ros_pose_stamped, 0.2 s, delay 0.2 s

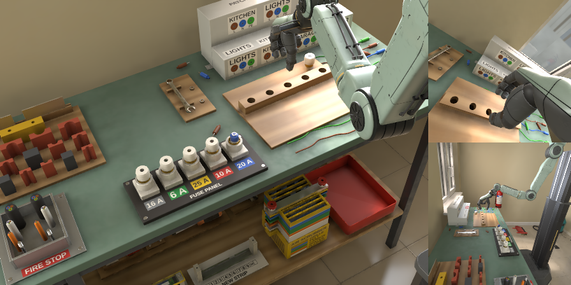R 644 -123 149, -1 1 -100, 98 -19 -1, 49, tips 19 22 149, 30 90 150, 8 90 150, -13 48 80. Base. Camera -283 536 975, 64 -29 -71, -47 -88 -6
pose: {position: {x: 0.6435, y: -0.1231, z: 0.1485}, orientation: {x: -0.771, y: -0.637, z: 0.001, w: 0.007}}
gripper: {position: 0.0487}
thumb: {thumb_x: 0.0189, thumb_y: 0.0222, thumb_z: 0.1491}
index: {index_x: 0.0305, index_y: 0.0901, index_z: 0.1504}
middle: {middle_x: 0.0078, middle_y: 0.0900, middle_z: 0.1499}
ring: {ring_x: -0.0133, ring_y: 0.0482, ring_z: 0.0798}
base: {forward: 0.0000, left: 0.0000, turn_left: 0.000}

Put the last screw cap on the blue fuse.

pose: {position: {x: 0.6978, y: -0.2290, z: 0.1431}, orientation: {x: -0.798, y: -0.602, z: 0.001, w: 0.001}}
gripper: {position: 0.0488}
thumb: {thumb_x: 0.0190, thumb_y: 0.0220, thumb_z: 0.1491}
index: {index_x: 0.0305, index_y: 0.0902, index_z: 0.1504}
middle: {middle_x: 0.0078, middle_y: 0.0903, middle_z: 0.1498}
ring: {ring_x: -0.0134, ring_y: 0.0481, ring_z: 0.0790}
base: {forward: -0.0001, left: 0.0000, turn_left: 0.000}
